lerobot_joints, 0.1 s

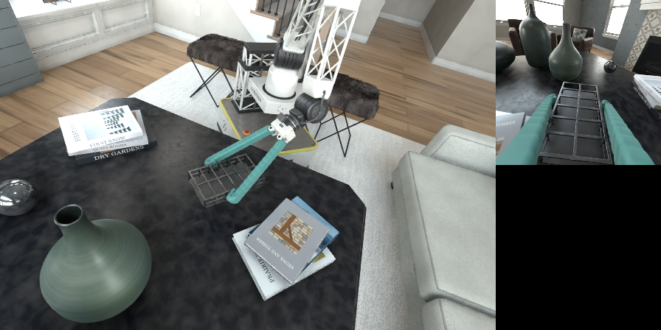R joints 22 36 129 -112 48 -16, 700 -570 605, 14 -80 -58, -99 -17 0, 151. Torso joints 151. Camera 1249 -794 1286, -62 36 -70, 36 92 16
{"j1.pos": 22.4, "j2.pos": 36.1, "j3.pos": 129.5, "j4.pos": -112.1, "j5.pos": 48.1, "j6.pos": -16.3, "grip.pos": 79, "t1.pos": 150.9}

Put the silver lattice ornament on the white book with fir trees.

{"j1.pos": 26.4, "j2.pos": 35.6, "j3.pos": 131.3, "j4.pos": -115.6, "j5.pos": 48.3, "j6.pos": -14.9, "grip.pos": 75, "t1.pos": 151.0}
